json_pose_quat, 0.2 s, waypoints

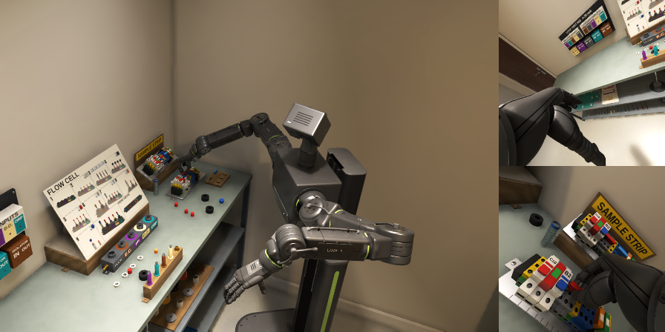R 436 -599 89, -1 0 -100, 85 -52 -1, 3, tips 13 30 104, 20 46 105, 4 46 105, -8 35 47, -18 35 43. L 362 465 351, 0 0 -100, -100 0 0, 81, tips 13 10 103, 18 -89 104, 3 -90 105, -11 -90 102, -24 -88 86. Base. Camera 589 1232 1193, -22 -84 -49, -97 21 8
{"right": {"position": [0.436, -0.599, 0.089], "rotation": [0.001, -0.872, -0.489, 0.006], "gripper": 0.003, "thumb": [0.013, 0.030, 0.104], "index": [0.020, 0.046, 0.105], "middle": [0.004, 0.046, 0.105], "ring": [-0.008, 0.035, 0.047], "little": [-0.018, 0.035, 0.043]}, "left": {"position": [0.362, 0.465, 0.351], "rotation": [0.001, 0.707, -0.707, -0.001], "gripper": 0.081, "thumb": [0.013, 0.010, 0.103], "index": [0.018, -0.089, 0.104], "middle": [0.003, -0.090, 0.105], "ring": [-0.011, -0.090, 0.102], "little": [-0.024, -0.088, 0.086]}, "base": [0.000, 0.000, 0.000]}

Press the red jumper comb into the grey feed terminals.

{"right": {"position": [0.436, -0.599, 0.082], "rotation": [0.001, -0.873, -0.488, 0.006], "gripper": 0.000, "thumb": [0.015, 0.047, 0.098], "index": [0.017, 0.035, 0.101], "middle": [0.004, 0.036, 0.100], "ring": [-0.008, 0.036, 0.046]}}
